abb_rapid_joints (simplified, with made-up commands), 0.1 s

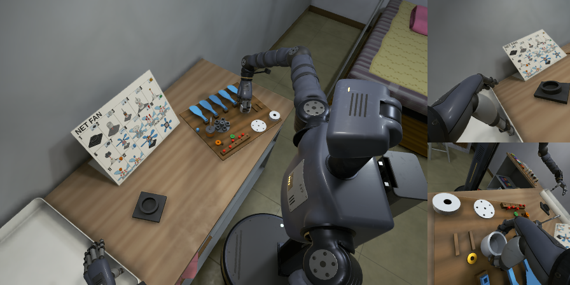R joints 78 90 -123 60 144 -80 -143, 245 -626 49, 0 0 -100, -3 100 0, 49, tips 15 14 124, 24 79 125, 6 78 125, -10 40 59, -21 40 53. L joints 48 41 -46 64 120 -47 -56, 669 213 151, 16 -54 -82, -67 55 -50, 96, tips 15 12 123, 21 -106 124, 4 -106 125, -13 -107 122, -28 -104 102. Torso joints 721. Base. Camera 358 361 1088, 2 -57 -82, -99 -11 5
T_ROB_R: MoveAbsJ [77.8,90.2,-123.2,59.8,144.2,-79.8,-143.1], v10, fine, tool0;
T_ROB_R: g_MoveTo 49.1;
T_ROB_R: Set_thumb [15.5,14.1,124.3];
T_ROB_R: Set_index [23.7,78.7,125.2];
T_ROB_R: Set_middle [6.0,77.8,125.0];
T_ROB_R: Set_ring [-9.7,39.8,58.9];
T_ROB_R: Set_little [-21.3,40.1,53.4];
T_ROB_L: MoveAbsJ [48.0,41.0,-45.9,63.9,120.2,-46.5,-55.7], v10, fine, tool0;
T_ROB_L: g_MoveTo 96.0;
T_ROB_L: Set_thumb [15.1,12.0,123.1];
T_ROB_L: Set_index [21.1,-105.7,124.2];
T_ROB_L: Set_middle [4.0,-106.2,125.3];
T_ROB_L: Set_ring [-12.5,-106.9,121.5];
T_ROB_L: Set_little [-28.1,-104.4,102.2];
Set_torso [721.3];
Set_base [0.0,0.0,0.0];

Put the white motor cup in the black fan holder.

T_ROB_R: MoveAbsJ [80.2,93.0,-119.6,62.5,139.4,-82.4,-139.3], v150, fine, tool0;
T_ROB_R: g_MoveTo 34.2;
T_ROB_R: Set_thumb [17.0,36.0,120.3];
T_ROB_R: Set_index [22.5,66.1,123.4];
T_ROB_R: Set_middle [5.9,66.4,122.2];
T_ROB_R: Set_ring [-9.8,39.9,58.3];
T_ROB_R: Set_little [-21.2,40.9,52.1];
T_ROB_L: MoveAbsJ [47.9,41.1,-45.9,63.9,120.3,-46.5,-55.7], v10, fine, tool0;
